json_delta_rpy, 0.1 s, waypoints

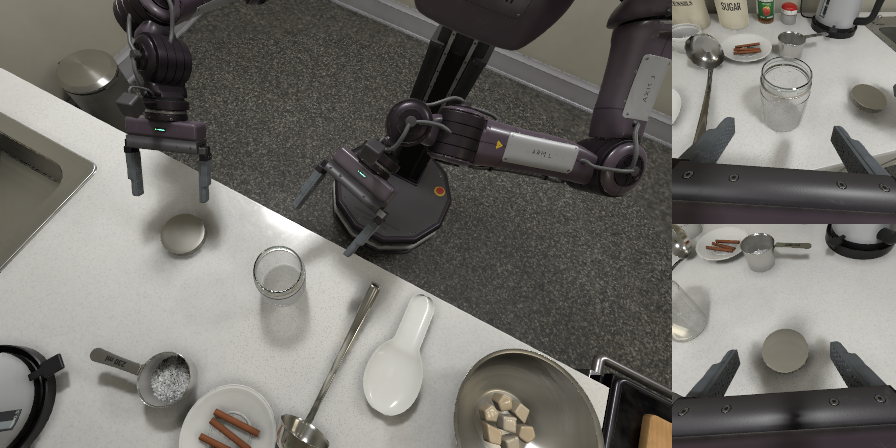R 670 -319 102, 68 29 -68, 39 -92 0, 103. L 600 -54 118, 81 -23 -54, -28 -96 0, 110. Camera 799 29 652, -36 -12 -92, -47 88 7

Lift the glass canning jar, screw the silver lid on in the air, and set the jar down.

{"right": {"position": {"x": 12.6, "y": 6.1, "z": -30.1}, "rotation": {"roll": 0.0, "pitch": -0.8, "yaw": -0.2}}, "left": {"position": {"x": 32.5, "y": -10.2, "z": -34.8}, "rotation": {"roll": -2.4, "pitch": -7.2, "yaw": 0.4}}}
